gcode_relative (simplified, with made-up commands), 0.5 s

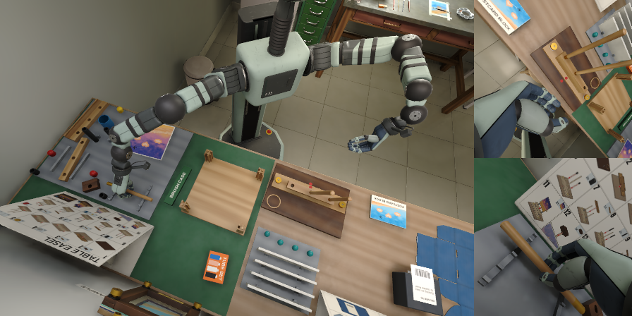R 299 -709 44, 0 0 -100, 77 -64 0, 9, tips 13 28 104, 20 50 105, 6 50 106, -8 34 50. L 474 139 244, -32 -91 -28, -39 -14 91, 20, tips 12 -23 105, 18 -55 105, 3 -55 105, -10 -56 102. Base. Camera 687 -414 962, -38 17 -91, 34 94 3

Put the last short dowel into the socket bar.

T1 G91 G1 X-0.8 Y1.1 Z10.8 A0.0 B0.0 C0.0 S0.0
T1 M100 (thumb) 1.2 -0.2 0.5
T1 M100 (ring) 0.0 1.7 -3.7
T2 G91 G1 X0.0 Y0.0 Z0.0 A0.0 B0.0 C0.0 S19.1
